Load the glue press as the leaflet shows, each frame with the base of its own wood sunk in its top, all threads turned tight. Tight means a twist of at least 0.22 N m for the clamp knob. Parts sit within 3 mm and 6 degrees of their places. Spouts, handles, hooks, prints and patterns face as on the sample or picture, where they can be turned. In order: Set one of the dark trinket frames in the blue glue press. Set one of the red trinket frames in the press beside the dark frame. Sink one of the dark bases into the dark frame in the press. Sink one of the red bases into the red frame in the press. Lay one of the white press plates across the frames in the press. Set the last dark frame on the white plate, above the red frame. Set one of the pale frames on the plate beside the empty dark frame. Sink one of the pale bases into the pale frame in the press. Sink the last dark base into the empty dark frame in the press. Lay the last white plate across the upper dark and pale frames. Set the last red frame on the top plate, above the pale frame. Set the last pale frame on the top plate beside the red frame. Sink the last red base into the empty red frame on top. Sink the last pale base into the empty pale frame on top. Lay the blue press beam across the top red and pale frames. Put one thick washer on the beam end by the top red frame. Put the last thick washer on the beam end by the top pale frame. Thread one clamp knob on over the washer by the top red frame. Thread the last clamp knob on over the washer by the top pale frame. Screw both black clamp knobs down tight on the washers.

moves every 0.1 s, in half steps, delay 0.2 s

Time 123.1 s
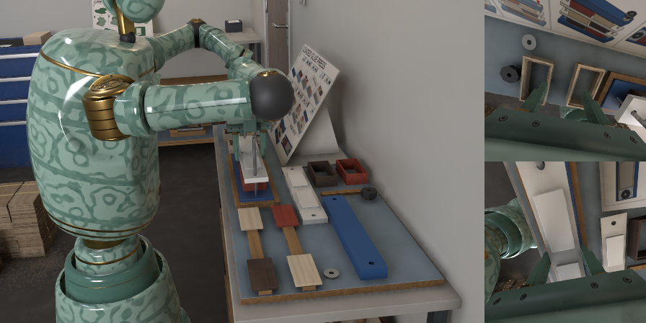C523 R498627546500600500599500511056e510565474 L494629609499600500511500401066e458562671

hold
hold
R500502500499500502511
hold
hold
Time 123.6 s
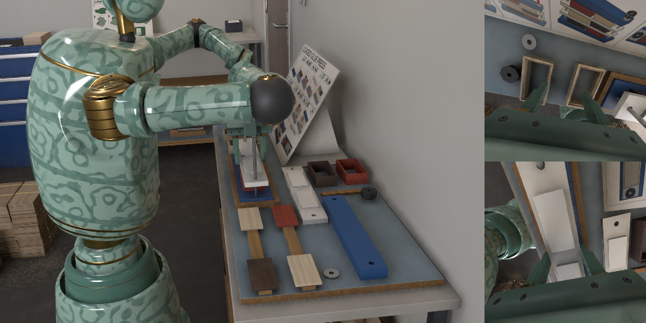C523 R498628546500600500599500511057e510566474 L494629609499600500511500401066e458562671

hold
R498492499
R498478499
R506460499
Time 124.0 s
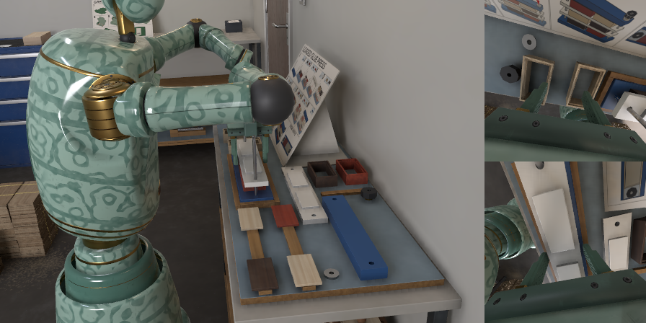C523 R498629546499600500599501511067e510566474 L494629609499600500511500401066e458562671

R518440499
R545446498
R576478495501500498500
R596504492
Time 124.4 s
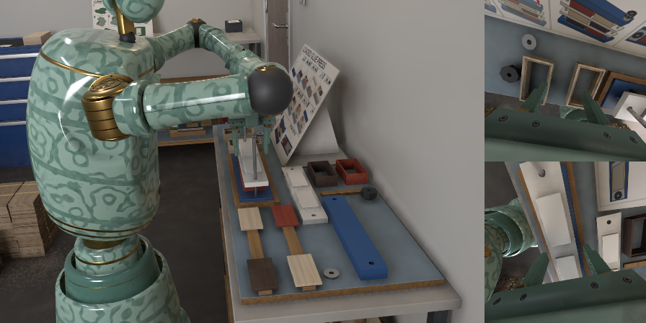C523 R501619546499600500599501511067e509559473 L494629609499600500511500401066e458562671

R602512495
R603514493
R603514493
R595520494
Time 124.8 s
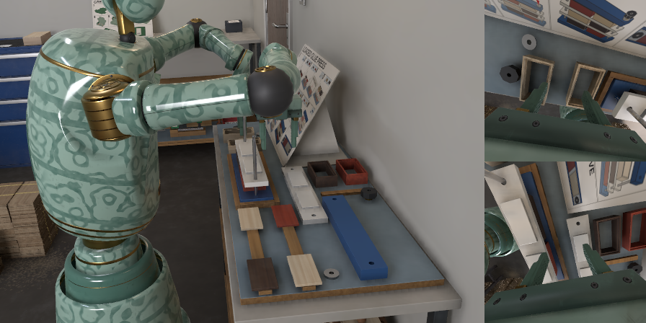C523 R525620545499600500599501511067e509564474 L494629609499600500511500401066e458562671

R586530495
R562536496500500497500
R531538497
R506530499
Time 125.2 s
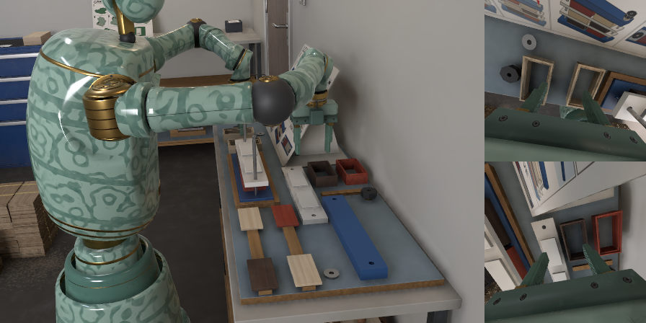C523 R543625544499600500599501511067e510570479 L494629609499600500511500401066e458562671

R500516500
hold
hold
hold
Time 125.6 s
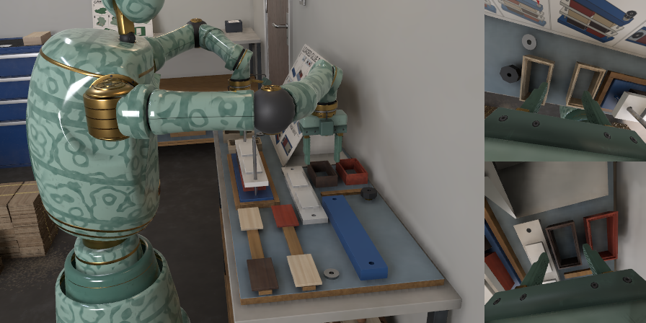C523 R545630544500600500599500511067e510573479 L494629609499600500511500401066e458562671

R498510499
R498520499
R498528499
R497528500
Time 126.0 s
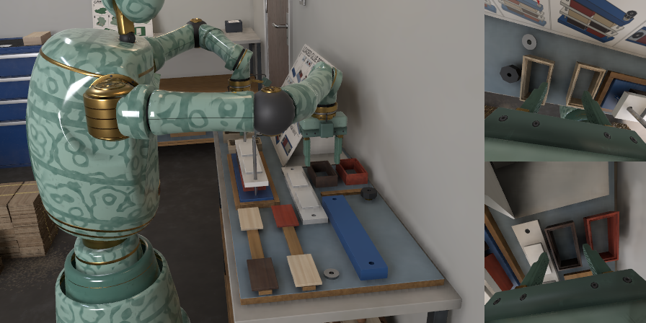C523 R544632544500600500599500511067e510574479 L494629609499600500511500401066e458562671

R499520502
R500508500
R498502499
hold
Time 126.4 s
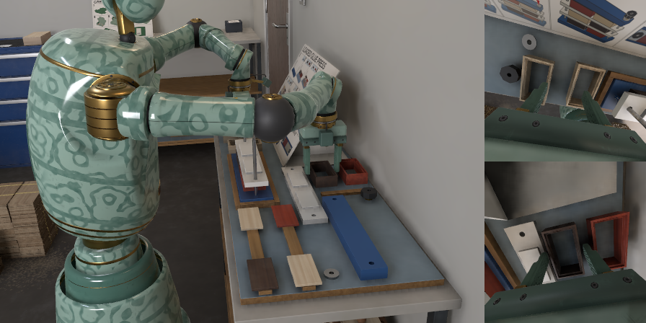C523 R544637544500600500599500511067e510577480 L494629609499600500511500401066e458562671

R500500500498500499481
R500498500
hold
hold
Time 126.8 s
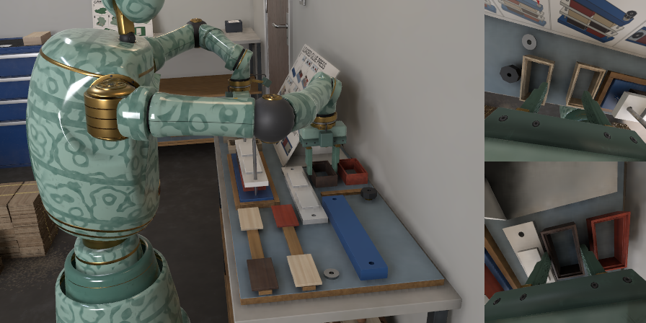C523 R544637544500600499599500511055e510577480 L494629609499600500511500401066e458562671

R498492499
R497478500501500498490
R488456498
R472432493502500501500
R448428489
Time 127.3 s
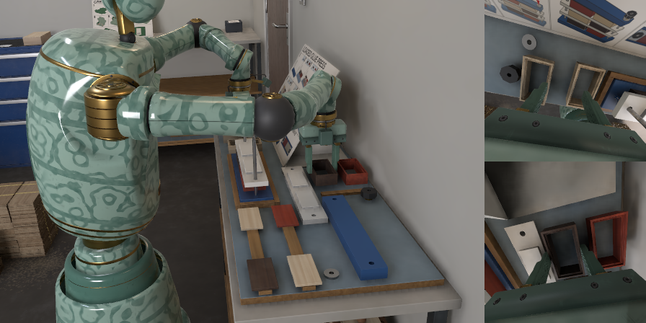C523 R544634544501600500599499511055e510574478 L494629609499600500511500401066e458562671

R423440481
R404456476
R398464474
R396466476
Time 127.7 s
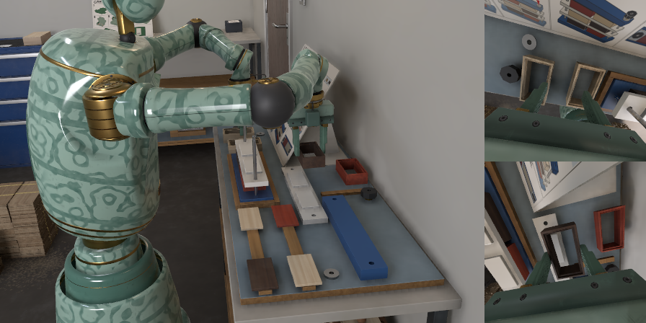C523 R531620540502600501599498510055e509564469 L494629609499600500511500401066e458562671

R396466476
R404476476e487474474
R417496479
R442514486497500503500
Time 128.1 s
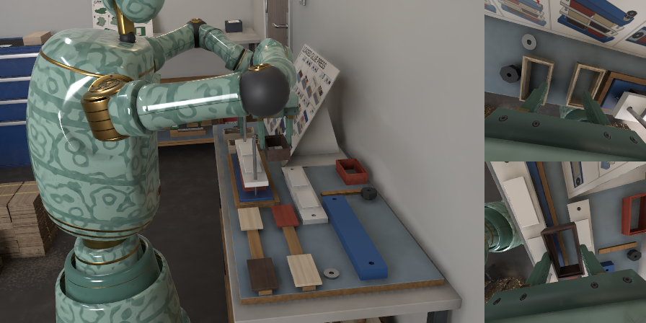C523 R509613535502600500599498510055e506556461 L494629609499600499511500401066e458562671

R472526493
R493524499
R497512500
hold
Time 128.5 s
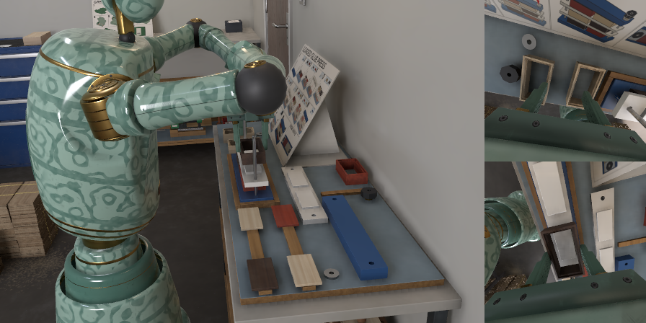C523 R499617532500600499599500510055e506558460 L494629609499600500511500401066e458562671

R500500500
R500500500
hold
hold
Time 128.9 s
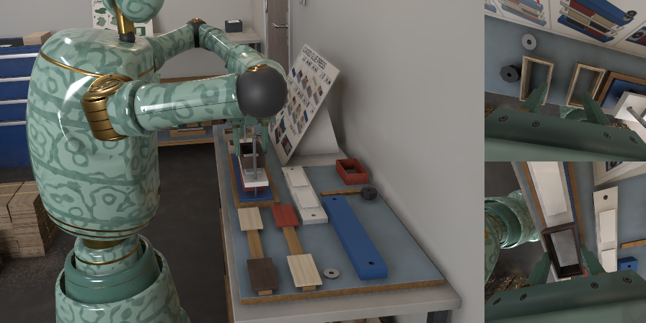C523 R499617532500600499599500510055e506558460 L494629609499600500511500401066e458562671

R500508500
R501518498
R500518497
R500514497
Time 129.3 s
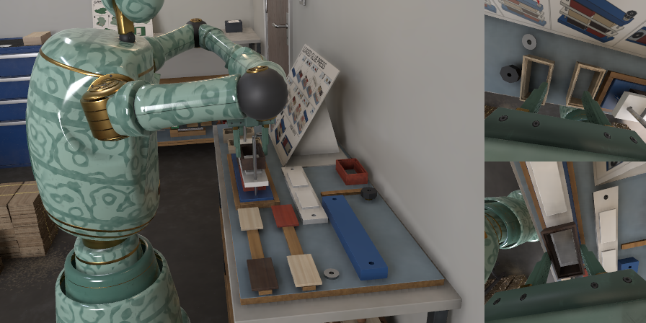C523 R499620532500600499599500510055e506560460 L494629609499600500511500401066e458562671

R498508499
hold
R500500500
hold
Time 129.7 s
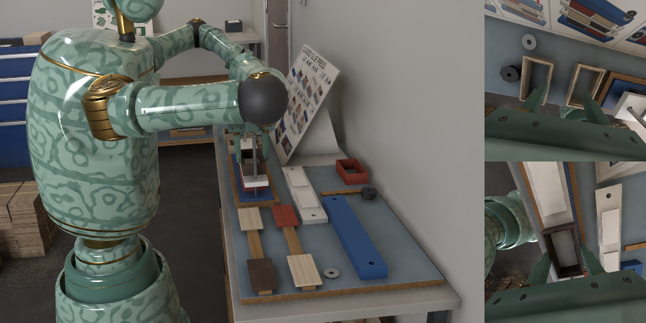C523 R499621532500600500599500510055e506561460 L494629609499600500511500401066e458562671

hold
R500500500500500500511 L502502488
L503504474503500500500
L507510457
L509516448503500500500
L503526464
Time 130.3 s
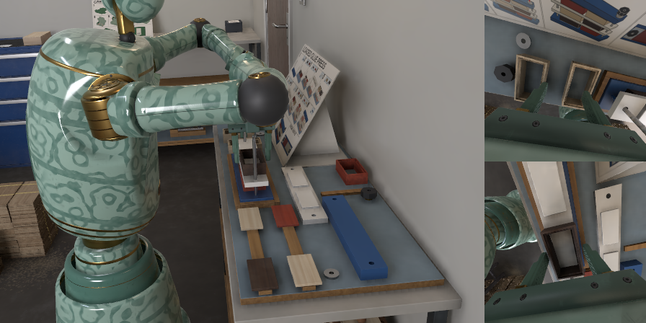C523 R500621532500600500599500511066e506562460 L495631604499600501511501401066e464562667

R497496500 L500532487
R497486500 L498524499
R498472499 L500512500
R498452483
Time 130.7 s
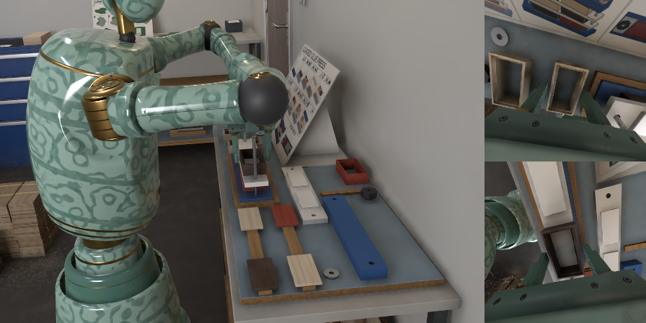C523 R499620532500600499599500511066e506561460 L495637599499600502511502401066e469564663

R496440463 L497500500498500499481
R493462433 L497498500
R493490407500500500494
R494506395
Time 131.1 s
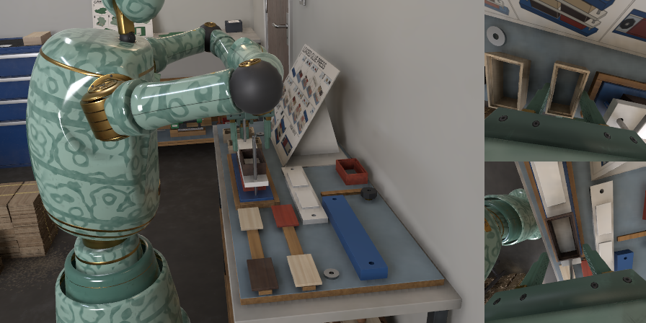C523 R499611524500600500599500511066e501554451 L495637599500600501511501401055e469565664

R493514397
R492530401 L500498500500500500490
R493548410 L500496500
R495568429 L498486499502504501500
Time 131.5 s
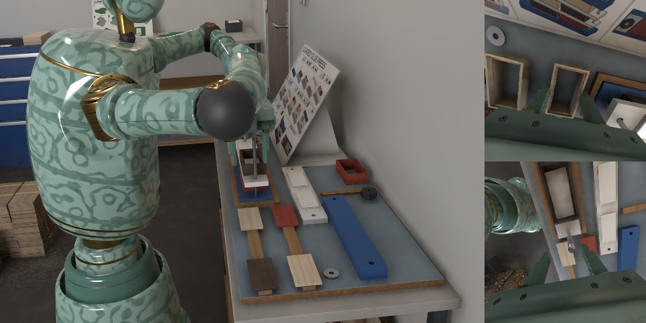C523 R498614502500600500599500510060e487560429 L495637599500600501511501401055e469565664

R495578455 L498468499502508501500
R498566478 L499442502500518500500
R499548492 L499418502500528500500
R498528499 L498402499500534500500
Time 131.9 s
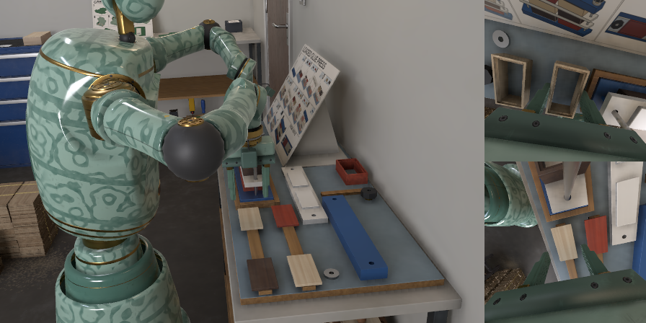C523 R497629491500600500599500511060e478570420 L496630599500600501503501400055e468561664

R498516499 L500396497502538501500
R498508499 L499400492502538501500
R500504500 L500408484502536501500
L502414476500536500500
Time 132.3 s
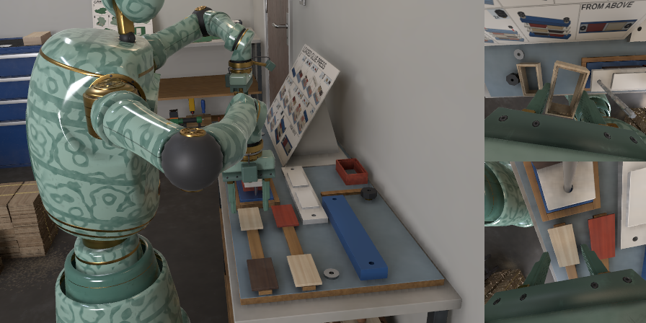C523 R497634490500600500599500510060e478573420 L496605597500600501473501404055e465549663

L502420466500538500500
L502430450502538501500
L503438436500536500500
L505448424500536500500
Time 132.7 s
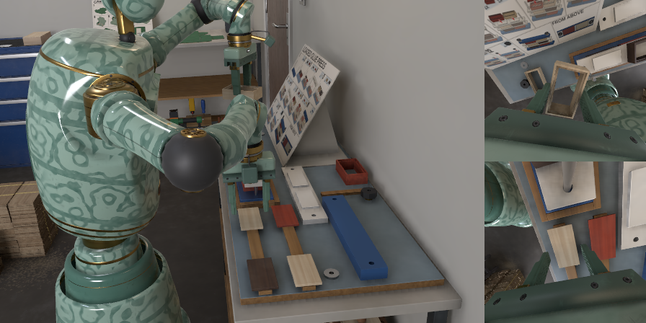C523 R497634491500600500599500510060e478573421 L496590590500600502449501414055e468539656

L505458417500536500500
L506476420499536502500
L504494428497536500500
L504514441498536499500
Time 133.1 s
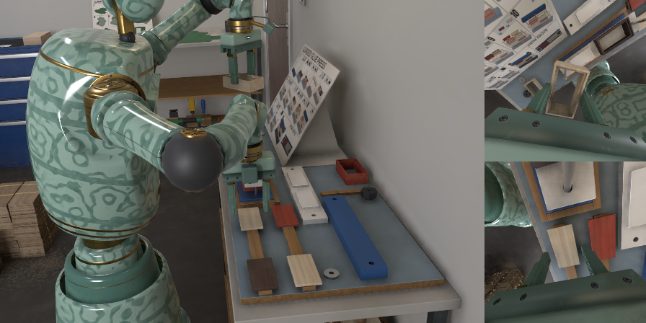C523 R497634490500600500599500510060e478573421 L497581572499600502427501431055e476533640

L502532453498538499500
L501552467498536499500
L502568478500536500500e537568486
L500584490499538502500
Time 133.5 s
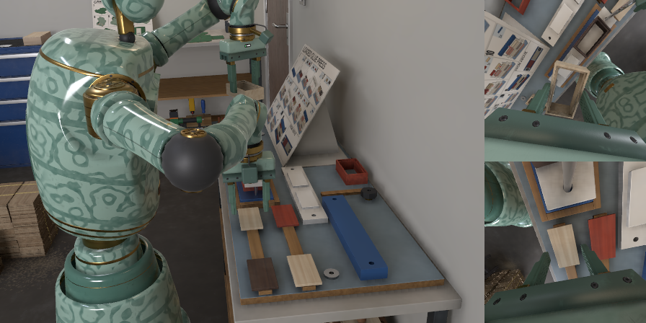C523 R497634490500600500599500510060e478573421 L498588561500600501411500454055e484539632

L500594497499536502500
L497590500498532499500
L497580500498528499500
L499558502500518500500
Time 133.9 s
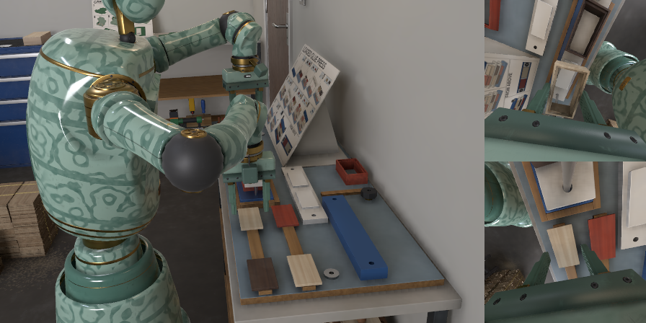C523 R497634490500600500599500510060e478573420 L498608560499600501402500481055e490557632

L500536500500508500500
L498518499
L497506500
hold
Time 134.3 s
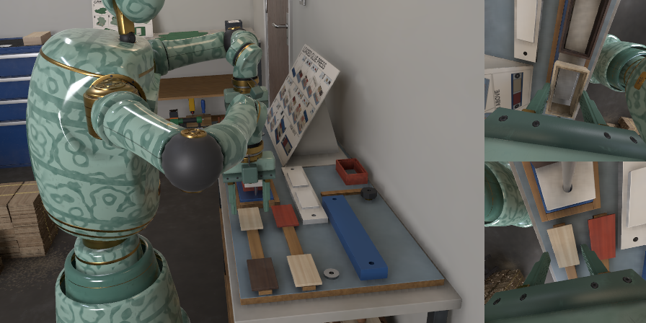C523 R497634490500600500599500510060e478573420 L498618560499600501401499489055e491565632

hold
hold
L498508499501502498500
L500516497e503520497
L500516497
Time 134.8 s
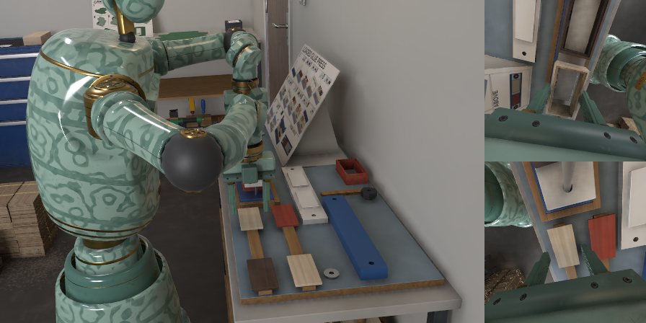C523 R497634490500600500599500510060e478573420 L498619560500600501400500490055e492566632

L498514499
hold
L497504500
hold
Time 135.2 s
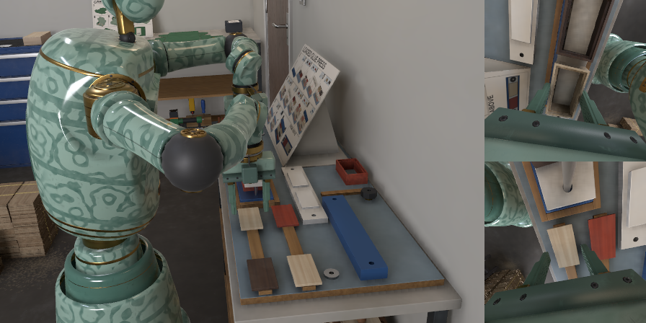C523 R497634490500600500599500510060e478573420 L498622560500600501400500490055e492569631

hold
R497514500 L500500500500500500511
R497526500
R499522502
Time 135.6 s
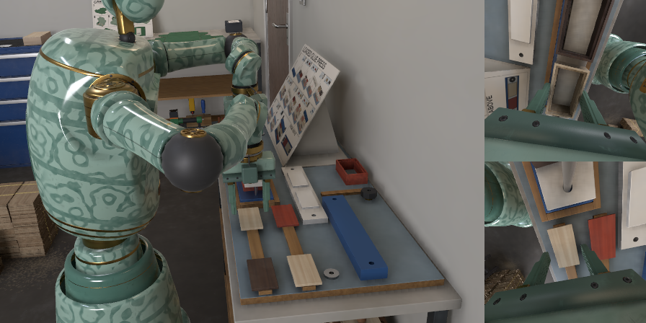C523 R497635490500600500599500510060e478573421 L498622560500600501400500490057e492569631

R499512502
hold
R500500500500500500480 L497496500
L497486500
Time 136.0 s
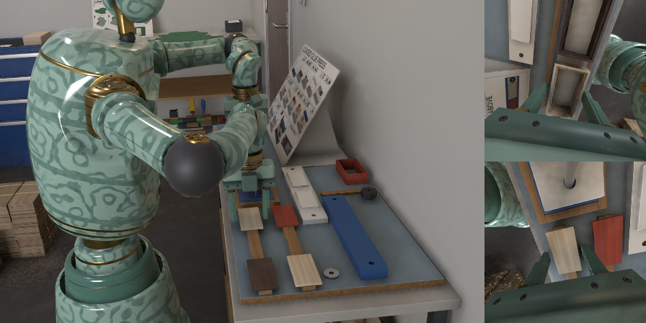C523 R497639491500600500599500510060e478575421 L498622560500600501400500490066e492570631

L499472502500498500500
L497456510500486500500
R498500499500500500493 L495448519499474502500
L493462525499470502500
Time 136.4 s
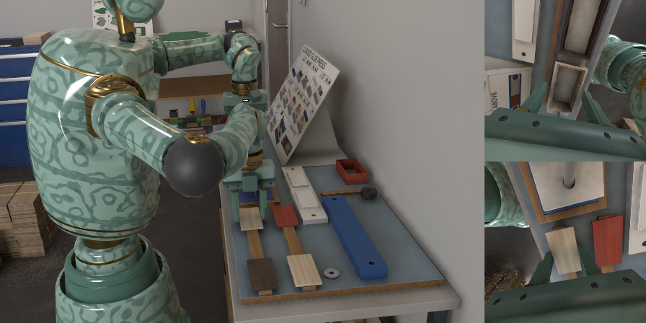C523 R497639491500600500599500510047e478575421 L498616560500600501401500486066e491564632

R497496500 L492484529500470500497
R499486502 L491500539500470500500
R500470500 L490506551500466500500
R499444502 L485508560500464500500e468502556
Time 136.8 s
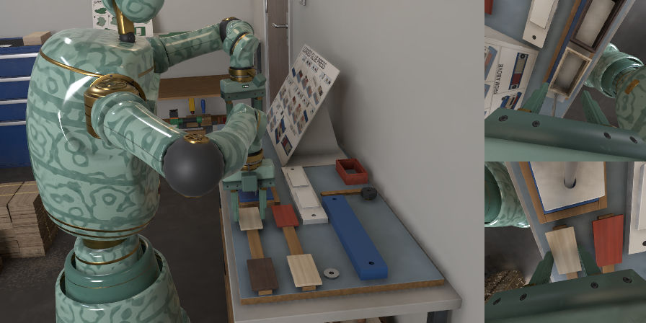C523 R497637491500600500599500510047e478574421 L496611569500600500408500460063e487558639

R499418502 L484508564500464500500e462504560
R499402502500500500500 L484508567502464501500e457502563
R499398502 L484508567502464501500
R499396504 L484510567502462501500
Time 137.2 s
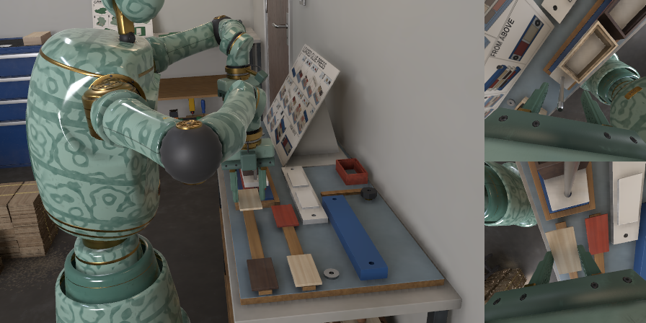C523 R497618491500600500599500510047e478567420 L493613583500600500423500436063e479558653

R498396512 L484510567500462500500
R498402532502500501500 L484508567501464498500
R497414554 L486508566503464500500
R500444577 L486508566502462501500
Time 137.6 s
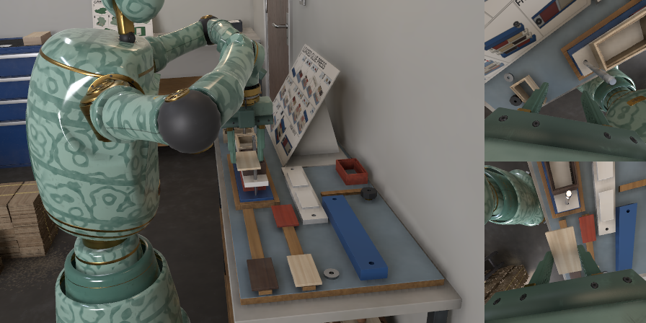C523 R497597495500600500599500510047e479554424 L490616598500600501445501417063e466559665

R500472595 L487508567500462500500
R498494604 L487508567500464500500
R498510604 L487508561502466501500
R500516602 L489508545503464500500
